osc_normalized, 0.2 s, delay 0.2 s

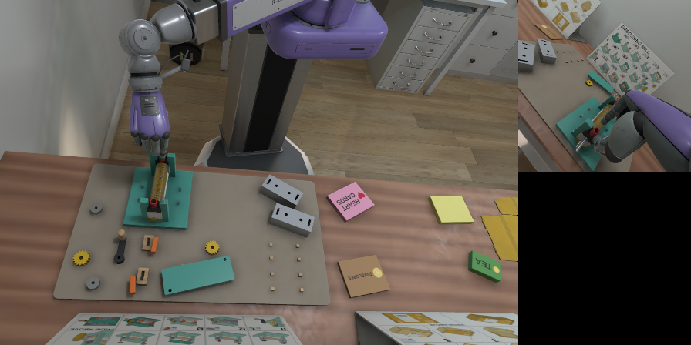R 377 -446 127, 1 1 -100, 100 3 2, 7, tips 15 29 121, 15 67 123, 6 36 85, -9 31 78, -18 32 69. Base. Camera 885 -457 766, -52 28 -81, 23 96 18

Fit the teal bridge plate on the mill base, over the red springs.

[-0.001, -0.003, 0.005, 0.000, 0.000, 0.000, 0.84, 0.000, 0.000, 0.000, 0.000, 0.000, 0.000, 0.000, 0.000, 0.000, 0.000, 0.000, 0.000, 0.000, 0.000, 0.000, 0.000, 0.000, 0.000]
